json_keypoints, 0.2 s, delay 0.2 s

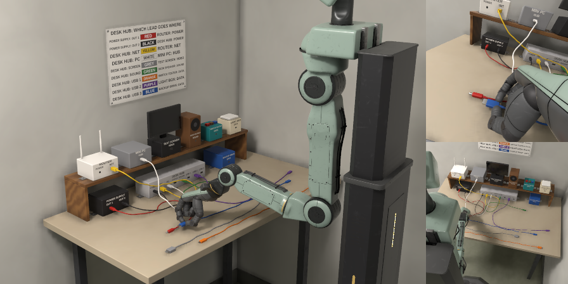R 539 101 796, 10 36 -93, 98 -22 2, 2, tips 22 41 128, 24 70 131, 8 53 79, -13 50 71. Base. Camera -691 1602 1760, 56 -76 -32, -81 -59 0
{"arm": {"points": [527.0, 57.8, 907.2, 528.2, 103.8, 795.9, 549.6, 99.0, 796.3], "thumb": [22.4, 40.7, 127.9], "index": [24.4, 70.4, 131.2], "middle": [8.4, 53.1, 79.5], "ring": [-13.4, 49.6, 71.3]}, "base": [0.0, 0.0, 0.000]}

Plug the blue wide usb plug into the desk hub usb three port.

{"arm": {"points": [527.2, 57.7, 910.2, 529.1, 103.6, 798.8, 548.6, 99.3, 799.2], "thumb": [23.4, 50.7, 123.9], "index": [26.4, 58.4, 125.2], "middle": [8.5, 54.1, 75.4], "ring": [-13.4, 50.6, 68.3]}}
